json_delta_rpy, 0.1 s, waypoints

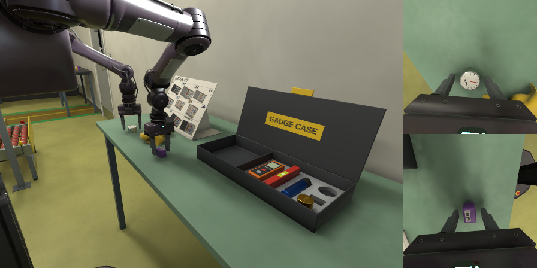R 426 15 849, 0 0 -100, -99 10 0, 52. L 486 359 848, 0 0 -100, 81 -59 0, 71. Base. Camera -37 -673 1229, 67 66 -36, 70 -71 1

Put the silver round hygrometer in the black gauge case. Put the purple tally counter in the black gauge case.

{"right": {"position": {"x": 0.1, "y": -0.1, "z": -0.1}, "rotation": {"roll": 0.0, "pitch": -0.1, "yaw": 0.0}, "grip": 0.11}, "left": {"position": {"x": -0.2, "y": 0.1, "z": 0.6}, "rotation": {"roll": 0.0, "pitch": 0.2, "yaw": -0.1}, "grip": 0.29}, "base": {"forward": -0.5, "left": 0.1, "turn_left": 0.0}}
